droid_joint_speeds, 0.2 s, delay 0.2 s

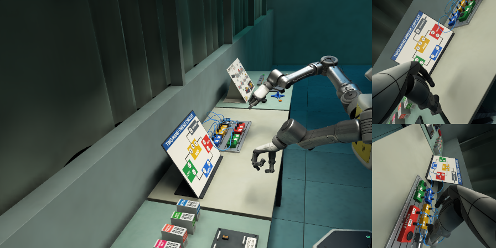R joints 64 106 -63 125 85 -34 -23, 602 -450 188, 49 -30 -82, 53 85 1, 31, tips 14 18 123, 16 84 124, 6 47 80, -11 43 71. L joints 120 78 -124 133 56 -43 59, 599 237 153, 13 22 -97, -86 52 0, 12, tips 16 -31 122, 18 -71 124, 7 -47 80, -11 -44 71. Torso joints 628. Base. Camera 705 1417 899, 16 -90 -40, -99 -14 -8

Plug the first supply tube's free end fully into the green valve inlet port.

[0.03, 0.10, 0.06, -0.39, 0.56, -0.42, 0.31, 0.70, 0.000, 0.000, 0.000, 0.000, 0.000, 0.000, 0.000, 0.000, 0.000, 0.000, 0.000, 0.000, 0.00, 0.00, 0.00, 0.00, 0.00, 0.00, 0.00, 0.88, 0.000, 0.000, 0.000, 0.000, 0.000, 0.000, 0.000, 0.000, 0.000, 0.000, 0.000, 0.000, 0.000, 0.000, 0.000, 0.00]
